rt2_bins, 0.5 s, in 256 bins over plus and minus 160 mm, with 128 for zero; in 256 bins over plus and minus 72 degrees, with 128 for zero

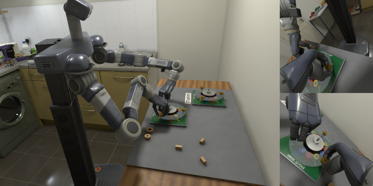R 444 -59 74, 0 0 -100, 99 -11 0, 17, tips 14 30 124, 24 64 125, 6 61 125, -10 42 56, -22 42 50. L 484 85 74, 0 0 -100, 74 67 0, 18, tips 16 -31 124, 23 -65 125, 6 -62 125, -10 -43 56, -22 -42 51. Base. Camera 345 -1016 707, -1 89 -45, 100 -2 -6

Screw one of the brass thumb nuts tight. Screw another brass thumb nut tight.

0 128 128 127 128 128 198 190 125 118 130 129 134 129 128 134 129 128 128 128 128 128 128 127 129 128 128 128 191 185 130 138 130 129 123 129 128 123 129 128 129 128 128 128 128 128 128 128
